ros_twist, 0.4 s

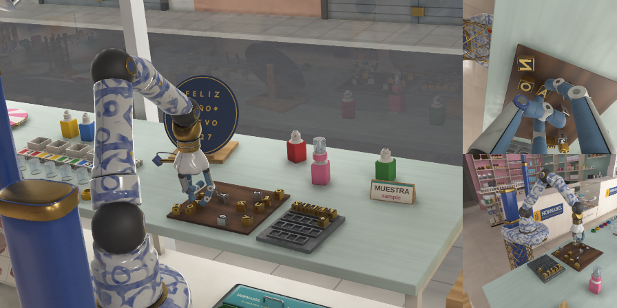R 512 72 35, 0 0 -100, 96 -29 0, 28, tips 0 28 103, 17 8 148, -17 8 148. Base. Camera -1085 -830 938, 83 41 -39, 41 -91 -9

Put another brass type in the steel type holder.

twist: {linear: {x: 0.000, y: 0.000, z: 0.012}, angular: {x: 0.00, y: 0.00, z: 0.00}}
gripper: {position: 0.013}
thumb: {thumb_x: 0.000, thumb_y: 0.000, thumb_z: 0.000}
index: {index_x: -0.003, index_y: 0.001, index_z: -0.002}
middle: {middle_x: 0.000, middle_y: 0.000, middle_z: 0.000}
cmd_vel: {linear: {x: 0.000, y: 0.000}, angular: {z: 0.000}}
